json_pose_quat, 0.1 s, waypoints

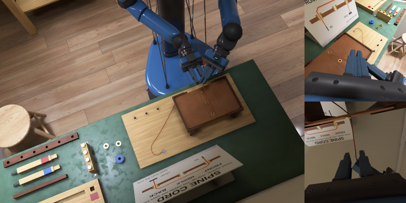R 499 -106 197, 100 -1 3, 1 100 0, 22. L 524 -105 239, 41 -71 -57, -87 -50 -1, 3. Base. Camera 997 -394 1375, -38 5 -92, 36 93 -10
{"right": {"position": [0.499, -0.106, 0.197], "rotation": [0.717, 0.001, 0.697, -0.003], "gripper": 0.022}, "left": {"position": [0.524, -0.105, 0.239], "rotation": [0.230, 0.766, -0.446, 0.402], "gripper": 0.003}, "base": [0.000, 0.000, 0.000]}

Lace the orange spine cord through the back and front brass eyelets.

{"right": {"position": [0.509, -0.106, 0.198], "rotation": [0.709, 0.005, 0.705, 0.000]}, "left": {"position": [0.525, -0.105, 0.238], "rotation": [0.232, 0.765, -0.446, 0.403], "gripper": 0.004}}
